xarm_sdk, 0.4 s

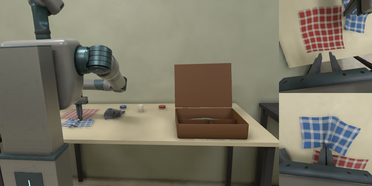R 555 104 14, 0 0 -100, -2 100 0, 2. L 707 294 124, 0 -2 -100, -100 2 0, 32. Base. Camera -842 -544 535, 96 14 -23, 13 -99 -4
right.set_servo_cartesian([554.9, 103.5, 13.8, 180.0, 0.1, -179.1])
right.set_gripper_position(16)
left.set_servo_cartesian([707.5, 293.7, 123.6, 179.9, -1.0, -91.4])
left.set_gripper_position(211)
base.move(0.0, 0.0, 0.0)

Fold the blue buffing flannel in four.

right.set_servo_cartesian([555.1, 103.3, 18.4, 180.0, 0.0, -179.6])
right.set_gripper_position(24)
left.set_servo_cartesian([707.9, 294.0, 123.1, 179.8, -1.0, -91.4])
base.move(0.0, -0.2, 0.0)
